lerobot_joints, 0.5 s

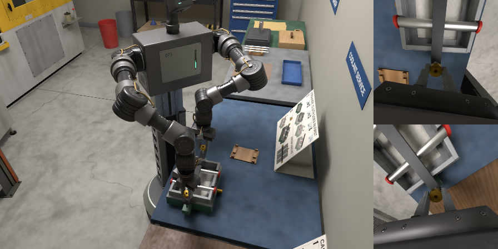R joints 96 16 -128 78 -55 13 -141, 594 -206 988, 0 0 -100, 91 42 0, 29. L joints 91 -6 -114 107 -67 -6 150, 376 -8 988, 0 0 -100, -79 -61 0, 29. Torso joints 890. Base. Camera 1289 -518 1954, -71 33 -62, 44 90 -3
{"right_j1.pos": 95.8, "right_j2.pos": 16.4, "right_j3.pos": -127.8, "right_j4.pos": 77.7, "right_j5.pos": -55.4, "right_j6.pos": 12.6, "right_j7.pos": -141.2, "right_grip.pos": 26, "left_j1.pos": 90.6, "left_j2.pos": -5.9, "left_j3.pos": -113.7, "left_j4.pos": 107.5, "left_j5.pos": -67.3, "left_j6.pos": -6.2, "left_j7.pos": 149.9, "left_grip.pos": 26, "t1.pos": 890.2, "forward.pos": 0.0, "left.pos": 0.0, "turn_left.pos": 0.0}

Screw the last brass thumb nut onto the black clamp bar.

{"right_j1.pos": 93.4, "right_j2.pos": 15.7, "right_j3.pos": -128.4, "right_j4.pos": 75.9, "right_j5.pos": -54.0, "right_j6.pos": 11.6, "right_j7.pos": -141.8, "right_grip.pos": 0, "left_j1.pos": 88.1, "left_j2.pos": -6.0, "left_j3.pos": -115.4, "left_j4.pos": 105.4, "left_j5.pos": -66.4, "left_j6.pos": -8.3, "left_j7.pos": 148.0, "left_grip.pos": 0, "t1.pos": 890.3, "forward.pos": -0.1, "left.pos": 0.0, "turn_left.pos": 0.0}
